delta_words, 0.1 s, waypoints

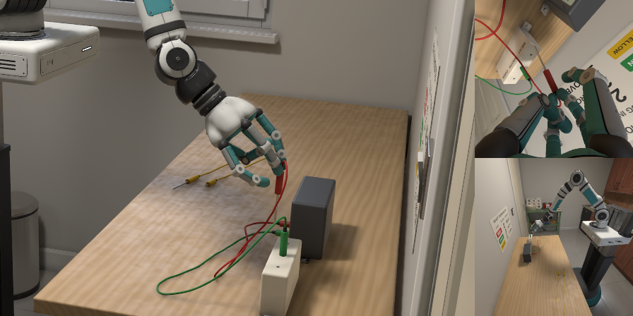R 91 442 1317, 72 67 -18, 58 -73 -36, 19, tips 0 28 100, 33 -11 147, 9 9 148, -9 9 149, -33 -11 147. Camera 658, 2 31 95, 100 -6 0

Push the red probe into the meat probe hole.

R right 7 down 2 near 8 tipnear 4 ccw 3 tipright 1 close 15t500499500i500501500m493499498r506499498l500500500
